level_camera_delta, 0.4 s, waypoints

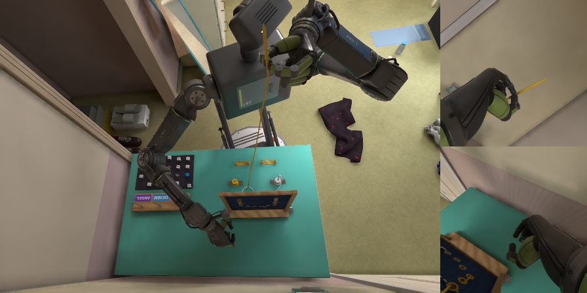R -99 1073 107, 40 86 31, 18 26 -95, 6, tips 18 32 107, 18 62 108, 6 44 74, -10 41 66, -21 39 60. L 30 373 313, -86 -16 -48, -50 17 85, 0, tips 19 -38 107, 20 -52 108, 7 -45 63, -10 -43 56, -22 -42 51. Base. Camera 1206, -13 91 41, 99 14 0

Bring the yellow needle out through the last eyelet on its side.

R520490507536530487499t500500500i500500500m500500500r500500500l500500499 L484579498535527510500t499491495i502510493m500500500r500500500l500500500 B500500500
